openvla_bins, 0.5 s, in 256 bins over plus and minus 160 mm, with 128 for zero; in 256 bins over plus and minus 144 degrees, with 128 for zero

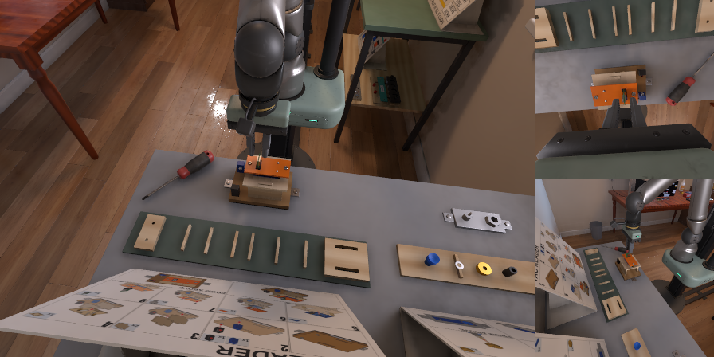R -19 -60 613, -3 59 80, -99 -13 5, 18. Camera 1359, 3 -59 -80

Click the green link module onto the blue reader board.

113 92 95 128 128 128 41
